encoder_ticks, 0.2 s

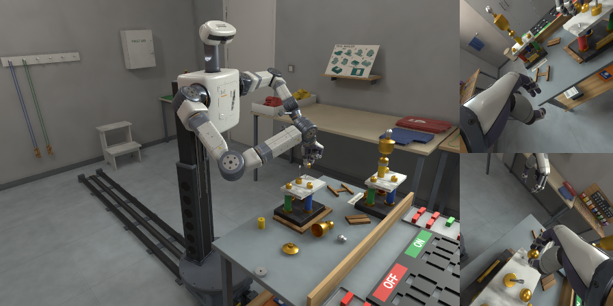R joints 50 16 -49 91 69 -82 -33, 518 29 220, 0 0 -100, 4 100 0, 17, tips 15 30 124, 24 62 126, 6 62 125, -10 42 56, -22 42 51. L joints 63 89 -88 136 41 -45 51, 402 301 202, 0 0 -100, -97 26 0, 35, tips 15 -22 124, 24 -72 125, 6 -72 126, -10 -40 66, -21 -39 60. Torso joints 808. Base. Camera 870 -1145 775, -50 78 -38, 85 53 -3
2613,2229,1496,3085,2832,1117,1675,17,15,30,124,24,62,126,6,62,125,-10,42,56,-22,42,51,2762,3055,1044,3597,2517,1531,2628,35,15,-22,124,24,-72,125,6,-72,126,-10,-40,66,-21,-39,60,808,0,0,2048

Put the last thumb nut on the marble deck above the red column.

2589,2227,1486,3068,2818,1145,1650,3,17,43,121,22,54,123,6,56,123,-10,42,57,-21,42,51,2762,3057,1044,3596,2517,1534,2627,35,15,-21,124,24,-72,125,6,-72,125,-10,-40,66,-21,-39,60,808,0,0,2048
